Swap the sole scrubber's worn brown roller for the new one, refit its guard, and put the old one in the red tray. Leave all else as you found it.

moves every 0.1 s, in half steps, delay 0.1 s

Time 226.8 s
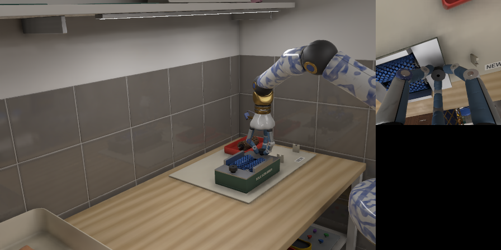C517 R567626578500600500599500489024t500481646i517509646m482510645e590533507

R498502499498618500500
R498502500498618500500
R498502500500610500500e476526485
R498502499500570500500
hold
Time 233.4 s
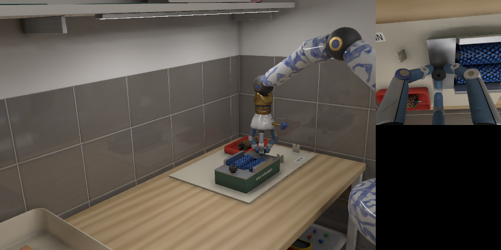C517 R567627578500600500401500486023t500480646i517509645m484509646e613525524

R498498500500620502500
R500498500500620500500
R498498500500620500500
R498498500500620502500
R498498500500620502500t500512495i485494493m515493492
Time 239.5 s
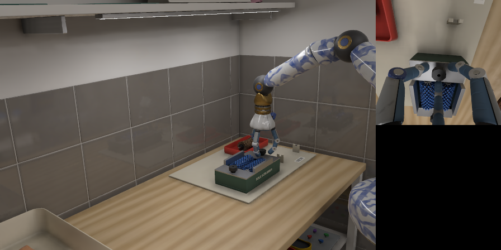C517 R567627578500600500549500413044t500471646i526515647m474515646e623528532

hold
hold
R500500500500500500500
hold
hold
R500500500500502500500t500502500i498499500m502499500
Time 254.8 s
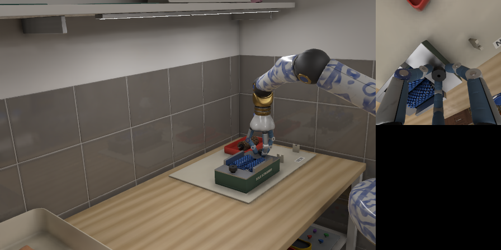C517 R567628578500600500589500455026t500480647i520511647m482511647e585538504

R500500500500514500500t500505497i492496496m508495496
R500500500500526500500t500510495i486493493m513492492
R500498500500542500500t500509497i488494495m511493494e490512492
R500498500500552500500m510492494
R500498500500554500500t500509496i487496494m510490494
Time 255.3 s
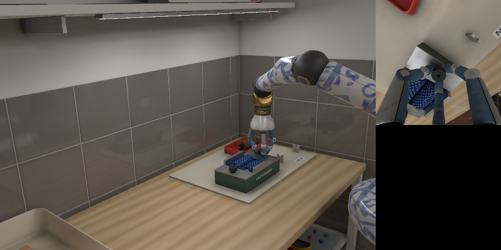C517 R567628578500600500578500438024t500481646i519509646m484512646e584539503

R502498500500570500500t500510495i484496493m510487493
R502498501500592500500t500511495i481497492m511485492
R504498501500574500500i480498492m511488493
R504498499500536500500i479499492m510489494
Ri479501492m511488493
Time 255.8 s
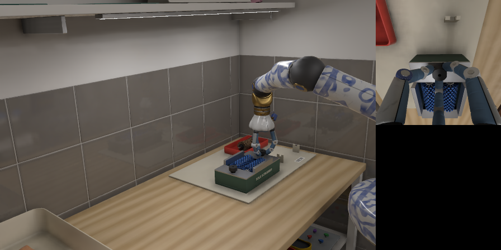C517 R566628579500600500526500403023t500481646i521506646m485511645e582543502

hold
Rt500510495i484499493m512489493
R501500498500498500500t500505498i493500497m505494497
Rt500499500i501500500m500500501
R501500498500496500500t500499500i501501500m499500500
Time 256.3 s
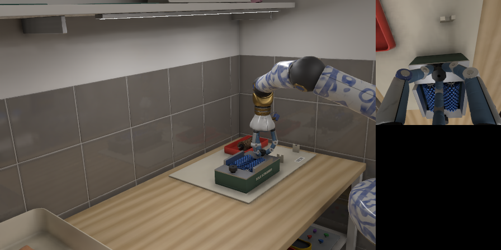C517 R567628579500600500522500402025t500480646i520505646m484512646e582542502

R500500498500494500500t500499500i501501500m499501500
R500500500500492500500t500499500i502502500m498501500
R500500500500486500500t500497500i503502500m497502500
R500500500500462500500t500491500i506506501m493503500
R500498500500430498500i504507501m493503500e505494503
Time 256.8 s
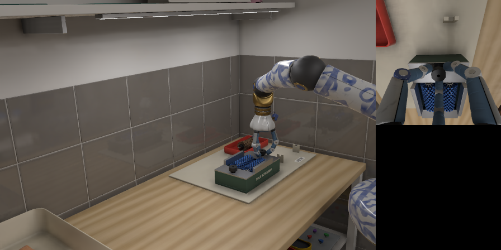C517 R567628578500600500538500407034t500475646i524508646m480514646e582541502

R500498500500412498500t500495500m494502500
R500500500500406500500i501504500
R502500501502406500500i500502500
R502498500502406500500
R500500500500406500500i500501500
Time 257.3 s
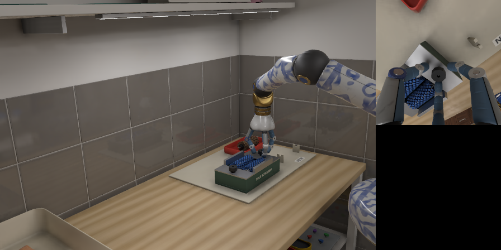C517 R567628578500600500595500468044t500470646i526514646m474516646e586537504

R500498502500408500500
R500498500500432500500
R500498500500472500500
R500500500
R500500500500500500500
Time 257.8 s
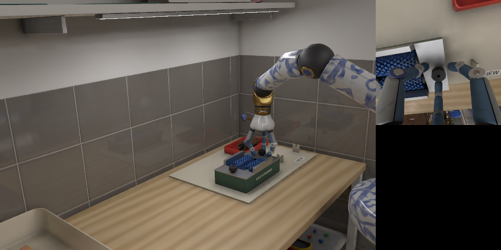C517 R567628578500600500599500515044t500470646i526515647m474516646e588535506

hold
Rt500501500i499500500m500499500
Rt500506500i494497500m505496500
R500500500500502500500t500512500i490494500m510494500
R500500500500504500500t500511500i490494500m510494500
R500500500500506500500t500503499i496498499m504498499
R500500500500508500500t500505498i491495496m509495496e492506494
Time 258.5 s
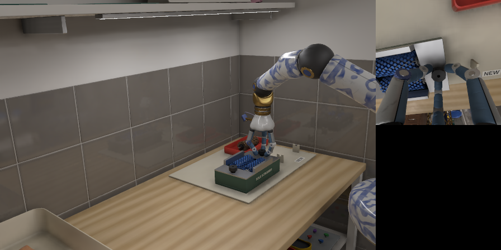C517 R567628578500600500599500514027t500480647i519511647m481511647e588535506

R500500500500512500500t500510495i485492492m514492492
R500500498500526500500t500512494i484491491m516491491
R500498500500542500500t500511495
R500498500500552500500m513489492
R500498500500554500500i483495492
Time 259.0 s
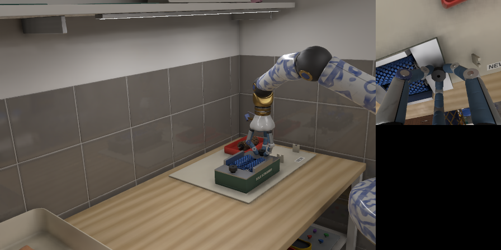C517 R567628578500600500599500488024t500481645i519508646m485513646e586537504

R500498500500566500500i482496492m510486493
R500498500500580500500i480498491m508484493
R502498501500590502500i479500491m507482493
R502498500499590502500i479502492
R500498498498592500500i482504493m509483492e485522489
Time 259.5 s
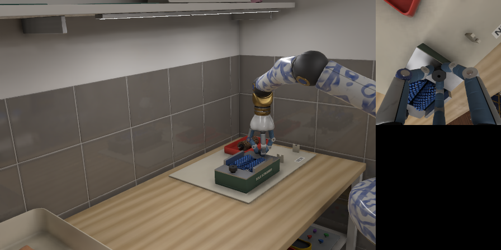C517 R567628579500600500569500428022t500482645i518503645m485514645e583540503

R500500498500590500500i481507494m508481492
R499500496500564500500i481509494m507478492
R499498496500530500500
hold
hold
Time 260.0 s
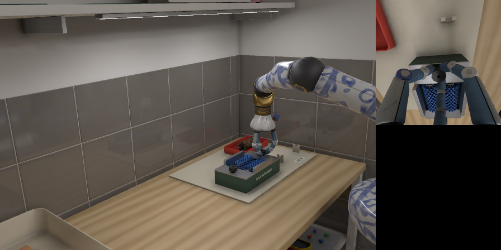C517 R567628579500600500523500403023t500482645i518501644m487516645e581543501

Rt500507497i487505497m505486496
Rt500502499i497502499m501496499
Rt500499500i500501500m499500500
Rt500499500i501502500m498501500
Rt500498500i500503500m497501500
R500496498t500498500i500503500m497501500
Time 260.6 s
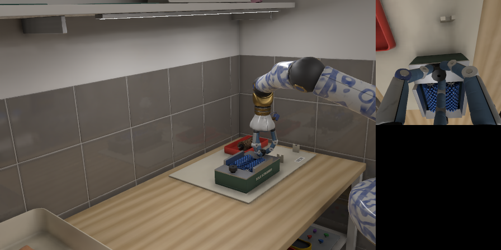C517 R567628579500600500522500402027t500480646i521500645m486517645e581543501

R500476498t500493500i505507501m493502501e499496496
R502452500500496500500t500487500i510514501m487502501e502488489
R501440498509472504500t500483500i515519500m482504501
R501440498519444510500t500482501i515516501m481506501
R503440495525428510500t500482500i515512500m481507500
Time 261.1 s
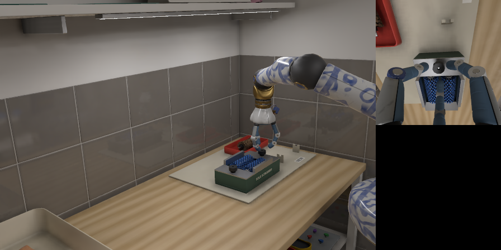C517 R567618578497600505536505407057t500464646i533517646m470520647e583535496

R505444495529420507500t500482500i515509500m482508500
R508448492534418504500t500482500i515509500m483509500
R511448487537418501500t500482500i516510500m483509500e550426451
R513448485540420496500t500482500i516510500m484509500
R515448484544422493500t500485500i516510500m484509499
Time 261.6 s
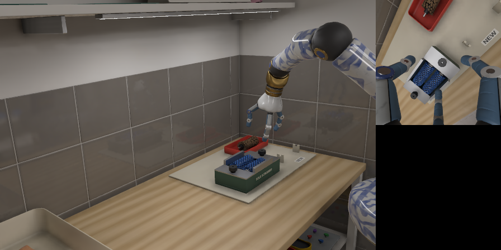C517 R568604577482595524584528453108t500438647i553530647m446531647e592518486

R514452482545426489500t500488500i512507500m488507499
R514454482544432487500t500491500i507504500
R511464487536446489500
R510474491529460491500
R505486495515478494500
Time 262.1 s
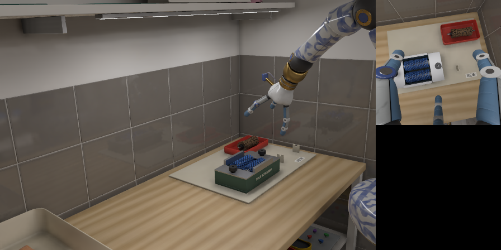C517 R571591573466583544593523529142t500418647i571541647m429541646e617500478

R500494498505494497500
hold
hold
hold
hold
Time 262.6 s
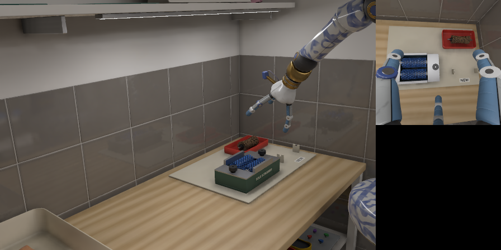C517 R571590572465582546592519535142t500418647i571541647m429541646e618499477

hold
hold
hold
hold
hold
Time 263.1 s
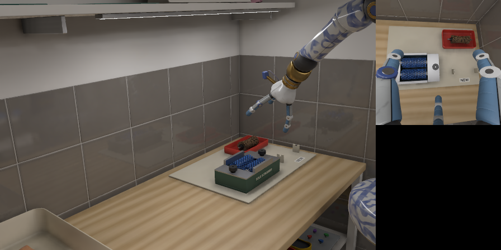C517 R571590573465582546592519535142t500418647i571541647m429541646e618499477

hold
hold
hold
hold
hold
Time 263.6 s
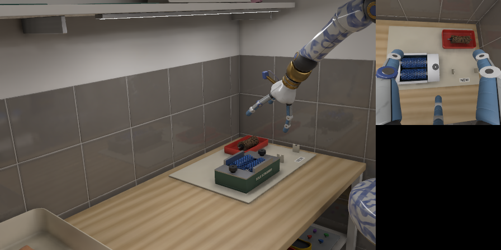C517 R571590572465582546592519535142t500418647i571541647m429541646e618499477

done
